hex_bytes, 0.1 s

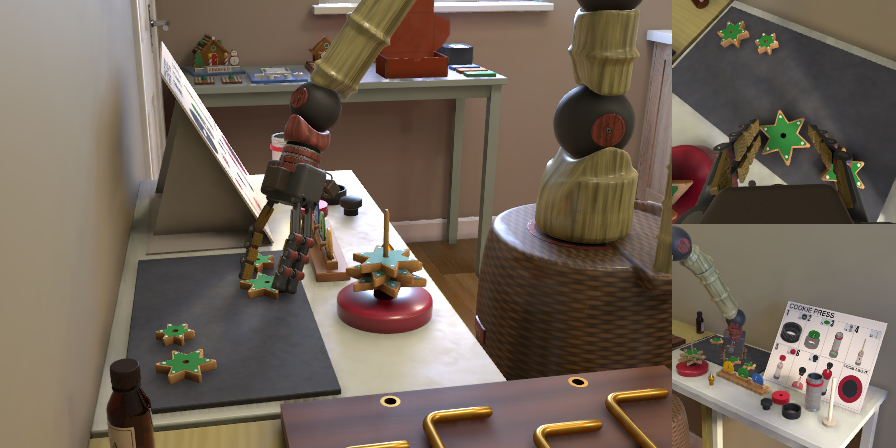R -108 479 1100, -27 87 -41, -73 9 68, 78. Camera 512, 0 34 94, 100 0 0

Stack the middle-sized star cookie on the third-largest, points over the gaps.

8008008008008008008EA
